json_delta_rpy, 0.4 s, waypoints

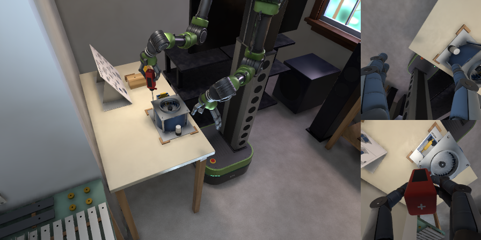R 561 -9 1103, -1 2 -100, -77 64 2, 35, tips 0 -26 144, 12 26 146, -12 26 146. L 401 342 1039, 0 -1 -100, 50 -86 1, 126, tips 0 75 146, 12 -74 146, -12 -74 147. Base. Camera 857 1047 1867, -29 -64 -71, -91 41 1

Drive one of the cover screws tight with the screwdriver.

{"right": {"position": {"x": -1.5, "y": -1.1, "z": -8.6}, "rotation": {"roll": -0.1, "pitch": 0.4, "yaw": 0.0}, "grip": 0.17, "thumb": {"thumb_x": 0.0, "thumb_y": 32.3, "thumb_z": -13.1}, "index": {"index_x": 0.0, "index_y": -27.6, "index_z": -10.6}, "middle": {"middle_x": 0.0, "middle_y": -27.7, "middle_z": -10.7}}, "left": {"position": {"x": 0.4, "y": 0.1, "z": 0.1}, "rotation": {"roll": 0.0, "pitch": 0.1, "yaw": -0.9}, "thumb": {"thumb_x": 0.0, "thumb_y": -0.1, "thumb_z": 0.0}, "index": {"index_x": 0.0, "index_y": 0.1, "index_z": 0.1}, "middle": {"middle_x": 0.0, "middle_y": 0.1, "middle_z": 0.1}}, "base": {"forward": 0.5, "left": 0.0, "turn_left": 0.0}}
